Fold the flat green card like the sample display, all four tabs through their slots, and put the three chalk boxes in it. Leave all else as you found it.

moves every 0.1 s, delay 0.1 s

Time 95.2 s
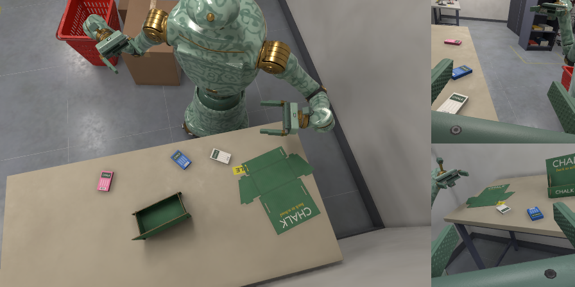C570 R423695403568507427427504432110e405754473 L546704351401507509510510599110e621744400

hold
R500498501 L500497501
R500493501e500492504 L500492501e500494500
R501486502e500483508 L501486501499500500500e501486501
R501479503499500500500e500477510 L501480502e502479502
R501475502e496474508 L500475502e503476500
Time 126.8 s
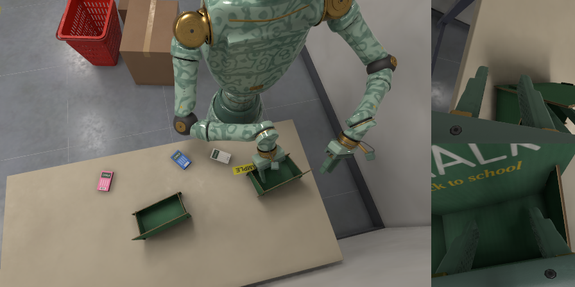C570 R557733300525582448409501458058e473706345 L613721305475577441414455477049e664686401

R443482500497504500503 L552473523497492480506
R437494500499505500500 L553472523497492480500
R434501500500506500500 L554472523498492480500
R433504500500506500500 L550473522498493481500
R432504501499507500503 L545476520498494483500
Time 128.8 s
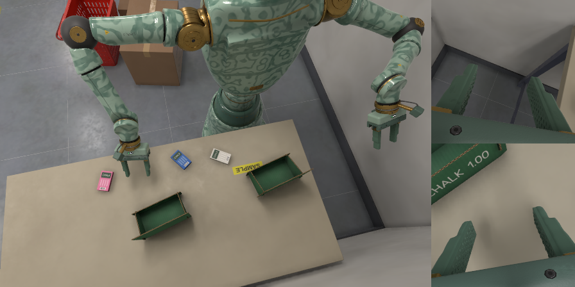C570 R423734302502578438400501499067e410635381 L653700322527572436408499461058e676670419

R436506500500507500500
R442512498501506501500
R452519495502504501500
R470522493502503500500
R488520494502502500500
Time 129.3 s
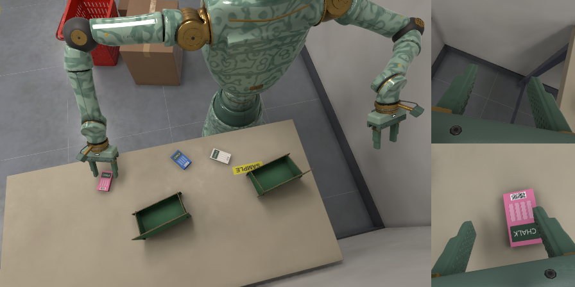C570 R394740301496579439400501508067e409643380 L653700322527572436408499461058e676670419

R499512497
hold
L500499501
hold
R500500500
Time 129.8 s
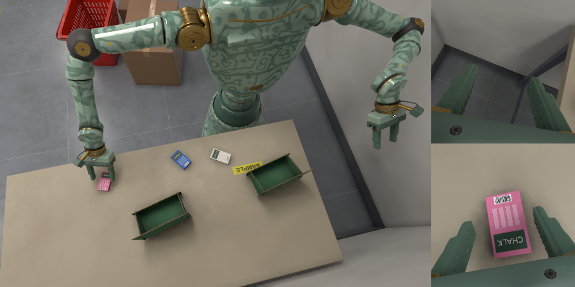C570 R393744300495580440400501510067e409645378 L653700322527572436408499461058e676669419

hold
R499501498
R499502495501500500500
R498507492502501500495
R499512490
R499514491501501500494
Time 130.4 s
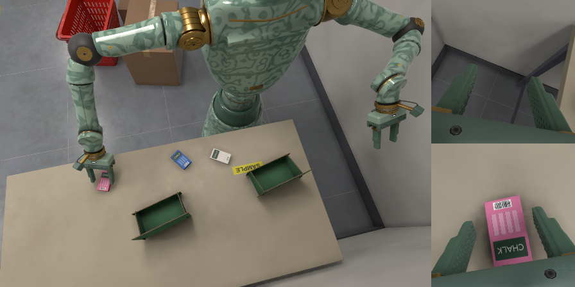C570 R392747297495581442401501510062e410648374 L653700322527572436408499461058e676669419

R498512494
R499508498
R500503499
hold
hold
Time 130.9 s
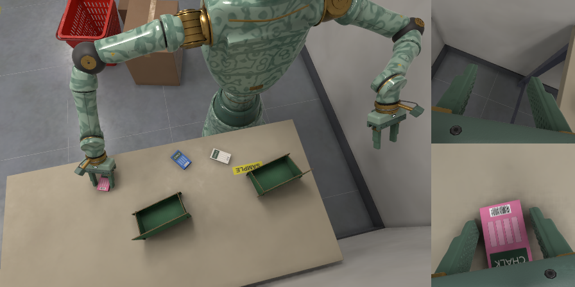C570 R392751295494581442401501511060e411651372 L653700322527572436408499461058e676669419

R500499500499500500483
hold
R500500501500500500500
hold
hold
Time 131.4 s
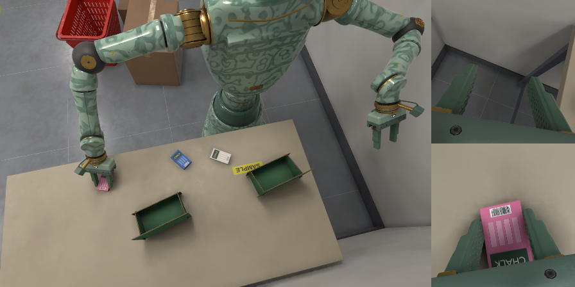C570 R392751295494581442401501511045e411652372 L653700322527572436408499461058e676669419

R500500501500500500496
hold
hold
R501493501
R503484503
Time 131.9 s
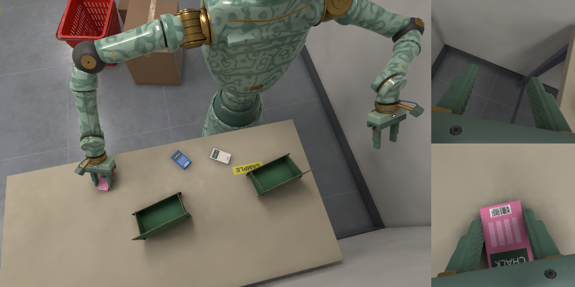C570 R392750296494581442401501511045e411651372 L653700322527572436408499461058e676670419

R511471504
R522466509500501500500
R538469511501502500500
R551476511501503500500
R558481510500503500500e508472498
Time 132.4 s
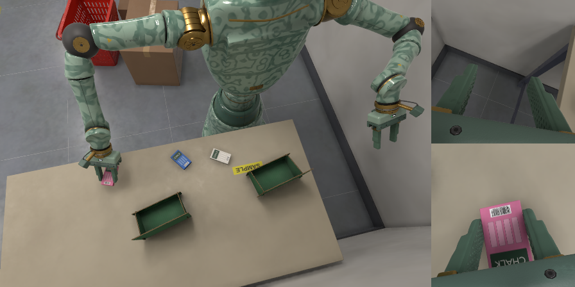C570 R407736299492581442401500514045e413632373 L653700322527572436408499461058e676669419

R559482510500502499500e506480500
R559482510500502499500e507484496
R559482510500503500500e508487492
R560482510500503500500e507492491
R558482509501502499500e506498490
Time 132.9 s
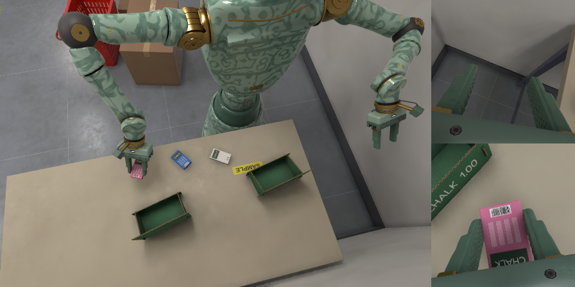C570 R437727304489581442402500519045e417625370 L653700322527572436408499461058e676670419

R554483509501502499500e506503487
R549485509500502500500
R537489506
R523492503500501500500
R511496501
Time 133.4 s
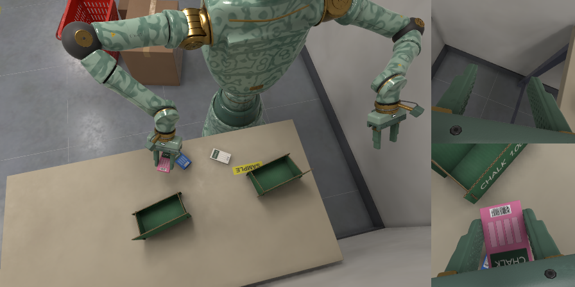C570 R459720307487581443403500522045e419627364 L653700322527572436408499461058e676669419

hold
hold
hold
B500501503
B499504512
R501499501 B497508525
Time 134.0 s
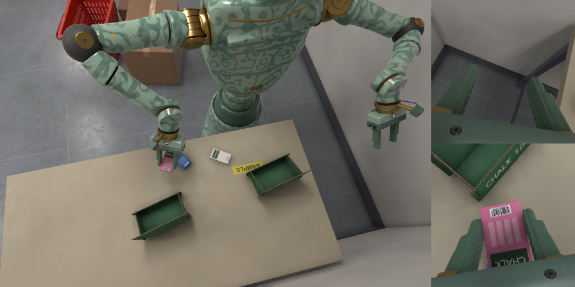C570 R461720306488581443402501522045e421627362 L653700323527572436408499460058e677669421

B495512538
B493516550
B491519560
B490521568
B490523574
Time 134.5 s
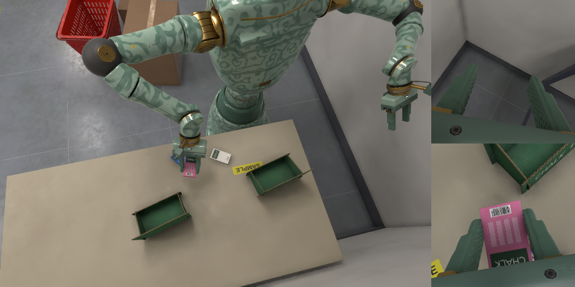C570 R489720301497581442400501506045e442627347 L676700349537572441416499446058e683669453

B489524578
B489525580
B489525579
B490523574
R499500500 B490521568
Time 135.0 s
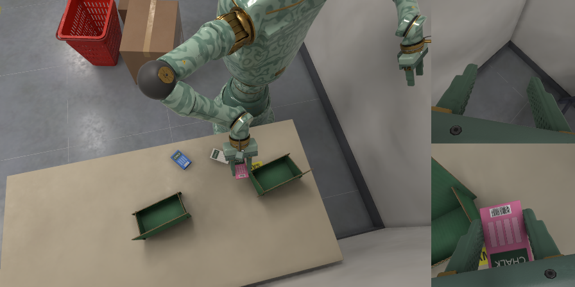C570 R538720302513581443403500478045e479627333 L704700400552572454434499424058e681669501

R499500499500500499500 B491519560
R499500500 B493516550
B495512538
B497508526
B499504513
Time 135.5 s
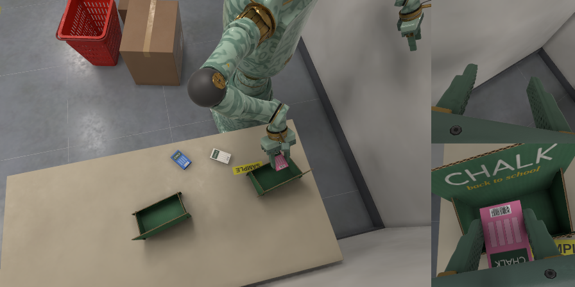C570 R568720310524581447408501460045e502627330 L713700437560572464450499414058e674669529

hold
hold
hold
hold
R501504498
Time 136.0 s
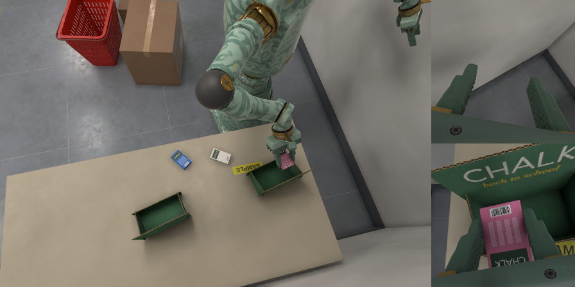C570 R570720310525581447409501459045e503627330 L713700439560572465451499413058e673669530

R503511493
R505521489
R507527487
R505525490
R503517494
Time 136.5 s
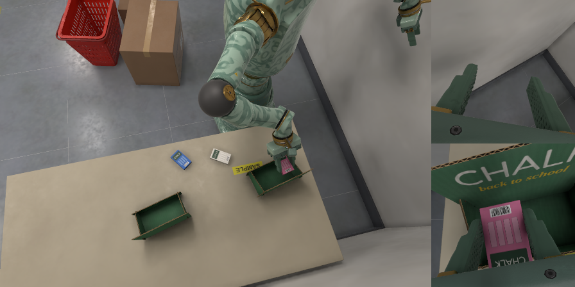C570 R572729305525581447409501459045e507636326 L713700439560572465451499413058e673669530

R501508498
hold
hold
hold
R502503497
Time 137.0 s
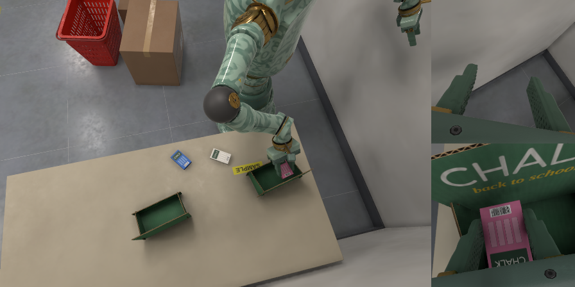C570 R573733304525581447409501459045e508638325 L713700439560572465451499413058e673669530

R503509494
R502521495
R501531498
R500532499
R500527500
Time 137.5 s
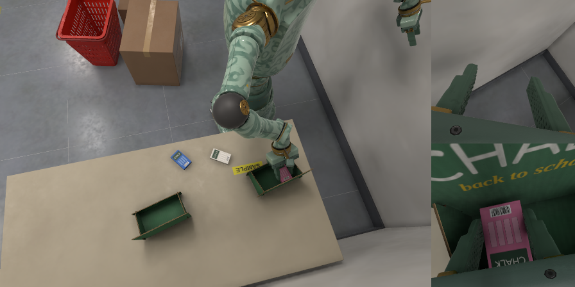C570 R574744302525581447409501459045e516643322 L713700439560572465451499413058e673669530

R499520501e517507496
R499513501500500500510e515502497
R500506501500500500509
hold
hold
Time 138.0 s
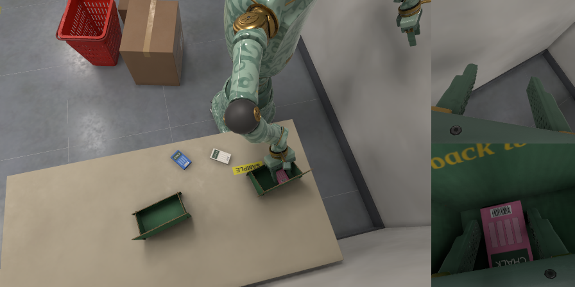C570 R574750302525581447409501459054e521646321 L713700439560572465451499413058e674670530

hold
hold
R499492501 L495501495500499500500
R498481503 L489503488500498500503
R497465505 L480506477500495501500
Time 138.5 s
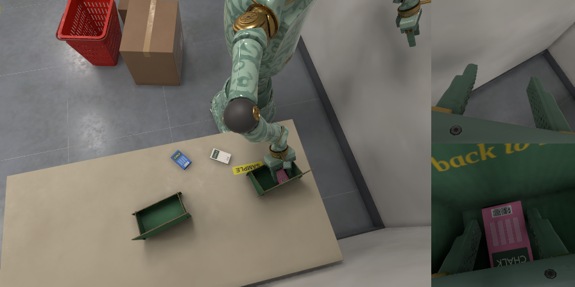C570 R574747303525581447409501459054e519643322 L711701437561572466452499412061e675671527

R496453510499500500500 L472509468500493502500
R497449521497500499500 L465511460501492502500
R501454531496500498500 L462511457501492501504
R519472532496500499500e526483497 L462511457501491501500
R539489529e567485491 L463512459500491502500
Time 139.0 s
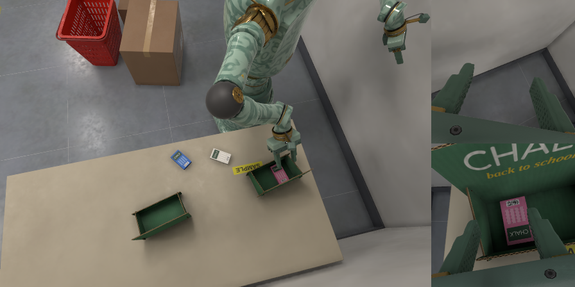C570 R575725314527578443409501459054e513631325 L694706418563574476465499406065e678682499

R553491523499497500500e572484495 L464513458500491502500
R554480514499494499503e552480505 L463513457500491502500
R545463498498490497500 L461510456500491501500e488496436
R535452486497487497500 L459511456500492502503e491476437
R532454476496484497500 L461511458500491502500e489465439
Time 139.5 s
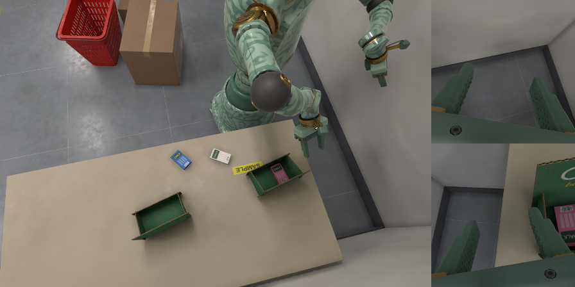C570 R600711317535575444415501447057e533620327 L674713395563576486480499402068e673682466

R533464474496483497500 L462512458500491502500e480470440
R527477478497486497500 L464511460500492502500e473478446
R518488486498490497500 L466510463500493502500
R508495494 L474507472500494502500
R502498498 L483505482500496502500
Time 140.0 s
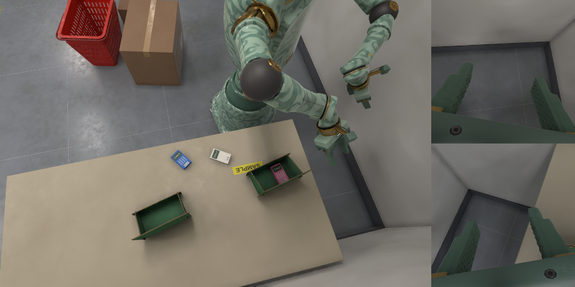C570 R612700308549571450428501431057e528616329 L657719376563578497495500400068e659672440

L492502492
hold
hold
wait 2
B499498498
B497495495
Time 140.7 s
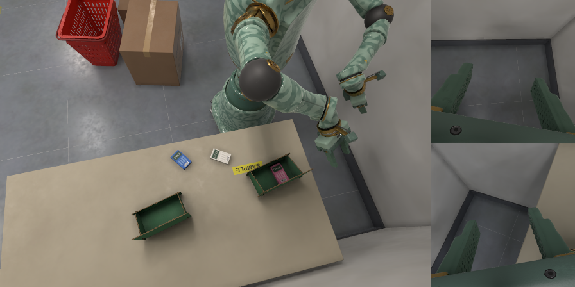C570 R612700308550571450428502431057e528616329 L654719374562578497496500400068e656673437

L499500500 B495492492
B493488488
B491484484
B488480481
B486477477
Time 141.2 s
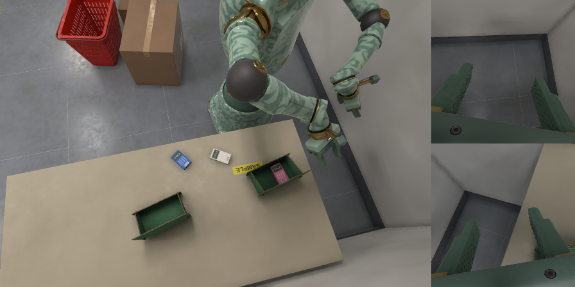C570 R599700303547571448425502434057e514616327 L645720367562578495492500400068e648673430

B484474474
B483472471
B481469468
B479466465
B478464464
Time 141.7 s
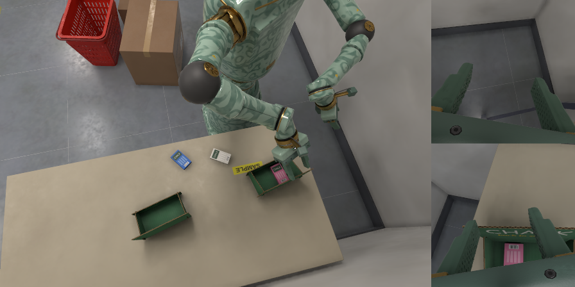C570 R567700294542571443419502442057e484616327 L619720353561579488482500402068e628673414

B476462462
B475461460
B474459459
B474458458
B474458457
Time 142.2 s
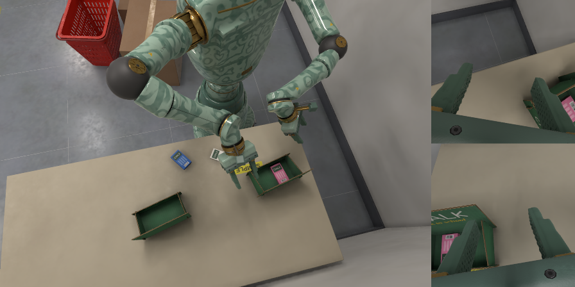C570 R521700287533571438411502454057e443616331 L581719338559578480468500405068e598673397

B474458457
R501499501 B473458457
B473458457
B474459458
B475459459
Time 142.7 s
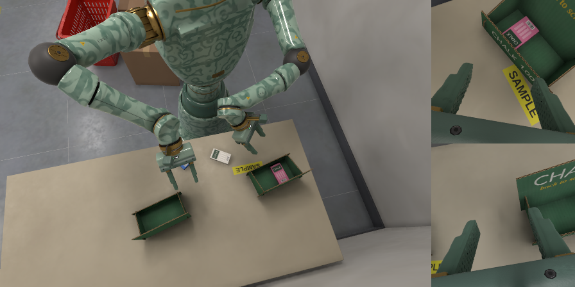C570 R471700287523571433405502469057e400616343 L538719328555578471453500412068e564673384

B476461461
B477463463
B478465465
B480468467
B482470469
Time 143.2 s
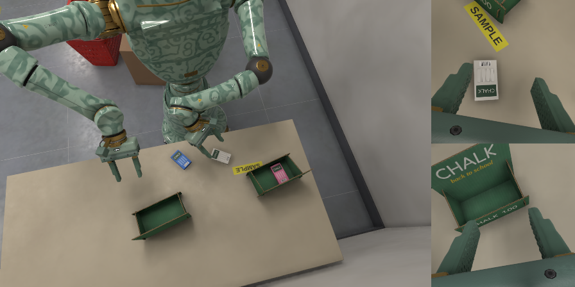C570 R427700293514571431402502482057e366616358 L499719325551578464442500419068e533673377

B483473472
B485476476
B487479479
B490482482
B492486486
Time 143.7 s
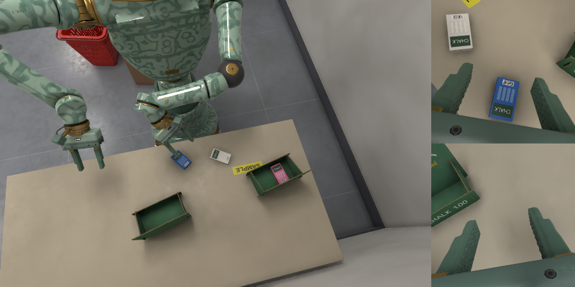C570 R398700301508571430400502491057e345616370 L473719326547578459435500424068e513673374

B494489489
B496493493
hold
hold
hold
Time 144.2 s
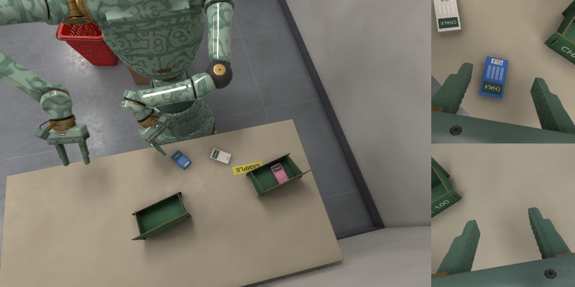C570 R389700303506571430400502494057e339616373 L465719326546578458432500426068e508673374

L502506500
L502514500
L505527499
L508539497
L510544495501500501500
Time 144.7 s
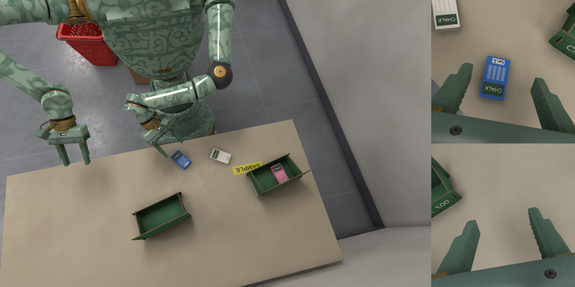C570 R390700303506571430400502494057e340616373 L467728325546578458433500426068e508679376

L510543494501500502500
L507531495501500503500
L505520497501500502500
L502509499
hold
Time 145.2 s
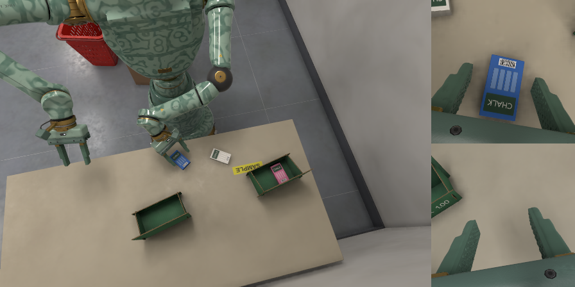C570 R390700303506571430400502494057e340616373 L471744323544580460433500426068e508686379

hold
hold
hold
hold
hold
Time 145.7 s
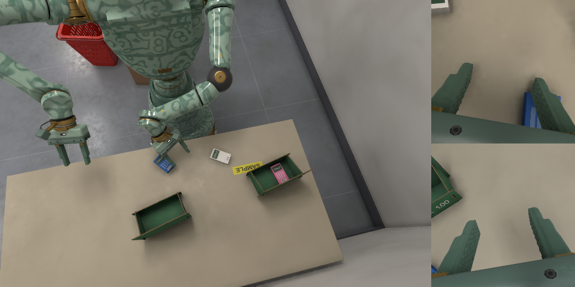C570 R390700303506571430400502494057e340616373 L470745323544581460433500426068e508686379

hold
L500499501
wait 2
L500499500
L496499499
L489499497500499500500
L478499495500497500500
L466499492500496500500
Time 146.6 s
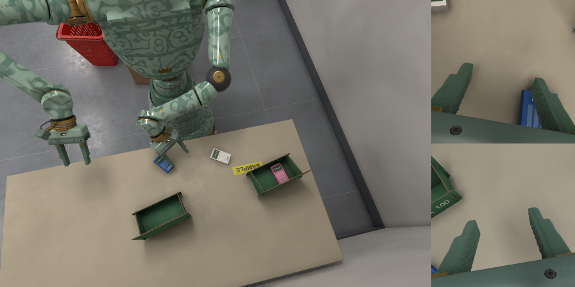C570 R390700303506571430400502494057e340616373 L467744322544581461434500425068e503685378

L464499491500496500500
L472499493500497500500
L484499496
hold
L499499500
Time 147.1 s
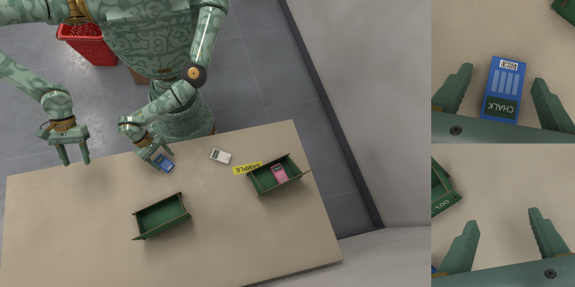C570 R390700303506571430400502494057e340616373 L454744319547581464438500421068e485683380

L500499500
hold
L500503498500500501496
L501509496
L502514495501500501496
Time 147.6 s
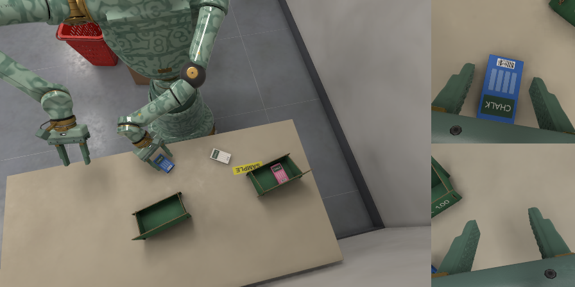C570 R390700303506571430400502494057e340616373 L454746318546581464438500421064e484683381

L503515495
L504512497
L502506499
hold
hold
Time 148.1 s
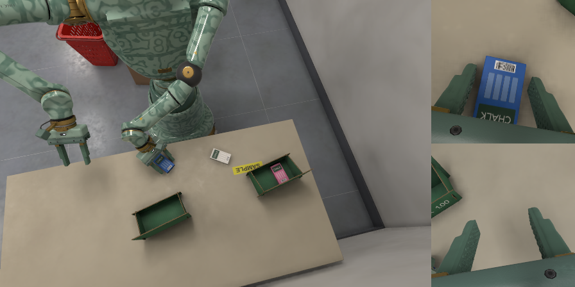C570 R390700303506571430400502494057e340616373 L455751316545582464438500421060e481684382

L500499500499500500482
hold
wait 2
L500499501500500500497
hold
hold
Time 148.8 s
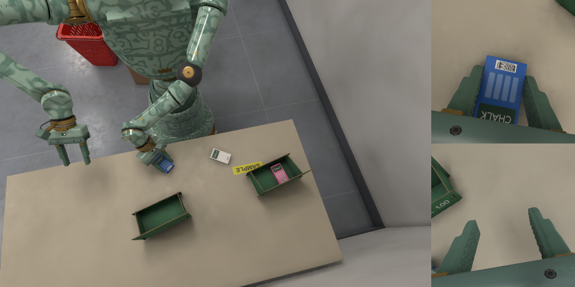C570 R390700303506571430400502494057e340616373 L455751316545581464438499421045e482684382

hold
L500500500
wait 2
L499491501
L500482502
L512472504501502500500
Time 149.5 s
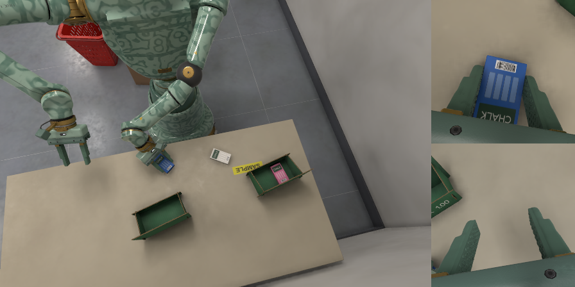C570 R390700303506571430400502494057e340616373 L455749316545581463438499422045e484684381

L527466506501505500500e554493486
L544469507500507500500e571492489
L556477507500509500500
L563483505501509500500
L564483501501510500500
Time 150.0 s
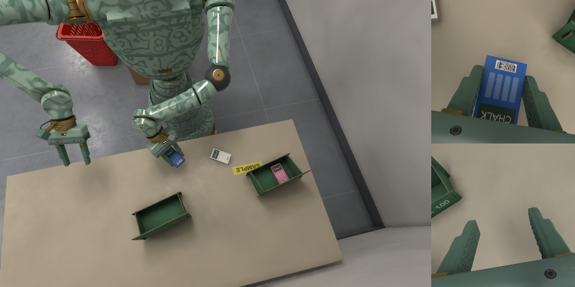C570 R390700303506571430400502494057e339616373 L474735319540582458429499430045e518680377

L564485496501510499500
L564487489501509499500
L562489482500509500500
L560490476500509500500
L559490472500508500500
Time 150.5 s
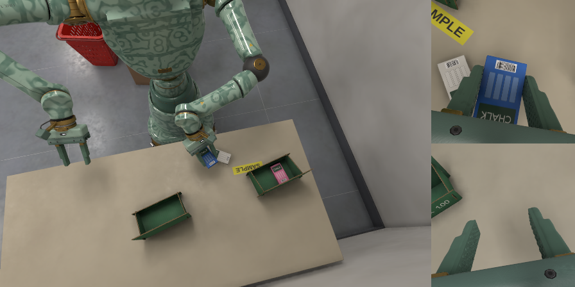C570 R390700303506571430400502494057e339616373 L506728313532582453418499443045e545675386

L557491471500508500500
L557493472499508500500
L558494475499508499500
L559497484
L557501494500503500500
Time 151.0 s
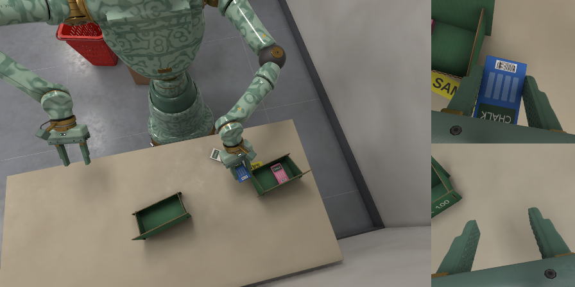C570 R390700303506571430400502494057e339616373 L536724298526582448411500455045e555671392

L553509501
L547514504
L533517503
L519515501
L507509500
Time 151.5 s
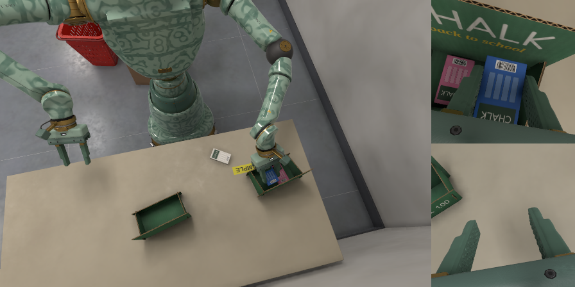C570 R390700303506571430400502494057e340616373 L559730298524582448410499456045e560673397

hold
hold
hold
L498504499500501500500
L496510498
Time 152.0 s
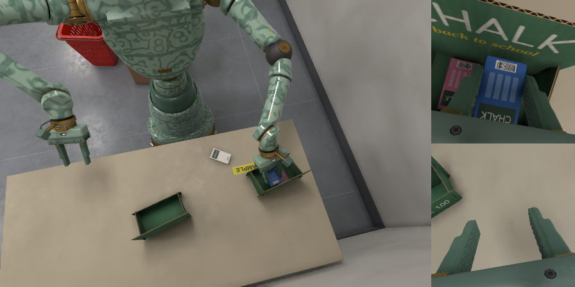C570 R390700303506571430400502494057e340616373 L560732298525582448410499456045e560673397

L497522498500501500500
L499530499
L499531501
L500526501
L499519501
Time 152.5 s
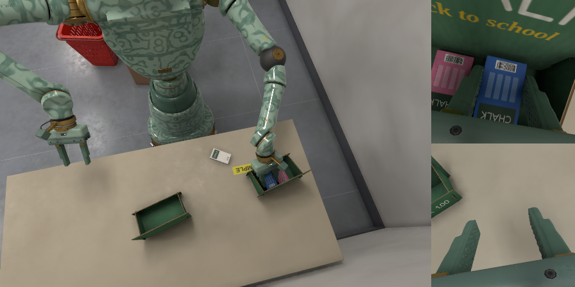C570 R390700303506571430400502494057e340616373 L559746297524582448410499457045e555680395

L500512500500500500510
L499506501500500500509
hold
hold
hold
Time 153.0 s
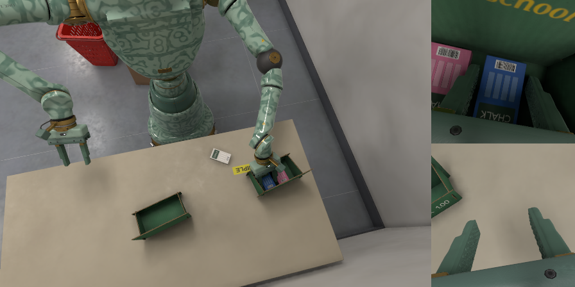C570 R390700303506571430400502494057e340616373 L559750297524582448409500457054e553682394

hold
L500491501
L499480502
L497464506e518481508
L495452511499500500500
L488449520497498499500
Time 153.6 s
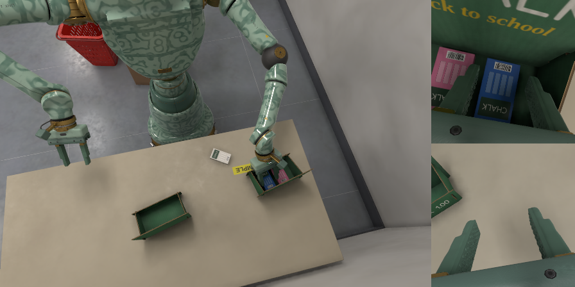C570 R390700303506571430400502494057e340616373 L558736300524581447409499457054e560675398

L478456529496495498508
L464478530496487497500
L453499528496479497508
L445513525497474497500
L443515525497472497500
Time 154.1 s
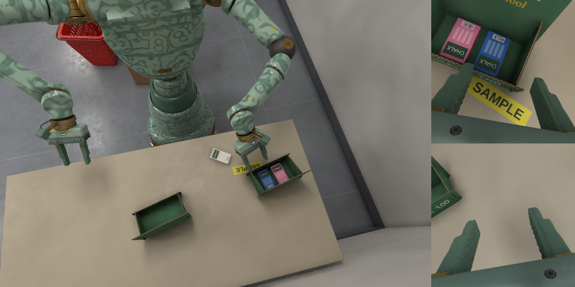C570 R390700303506571430400502494057e340616373 L540728314542576451424500435067e560676398

L442516526498472497500
L443516527498472497500e446524471
L450521523498475497500e448522477
L462526517499480499500
L481527510500488501500
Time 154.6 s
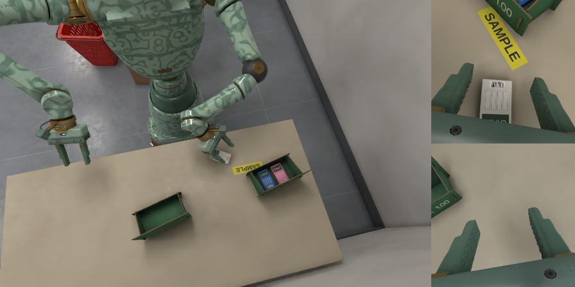C570 R390700303506571430400502494057e340616373 L516736325562573470457500410067e540685387

L496521503
L502512501500499501500
L501504500
L500500500
hold
